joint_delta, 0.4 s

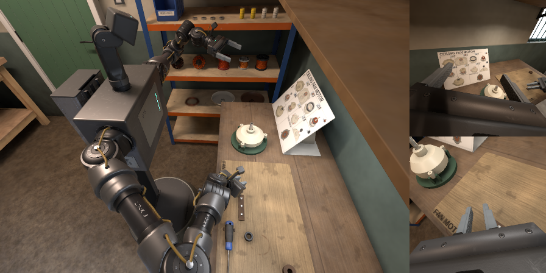R joints 87 47 -110 128 -25 -35 -79, 504 -130 878, 51 53 -68, 72 -69 0, 24. L joints -5 78 53 140 -59 -3 -71, 454 393 1207, 89 -40 -22, -43 -89 -13, 110. Torso joints 683. Base. Camera 421 -573 1628, -10 68 -73, 99 10 -4

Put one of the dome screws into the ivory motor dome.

R464608503477548609359500 L500500500499500500500500 B500500500
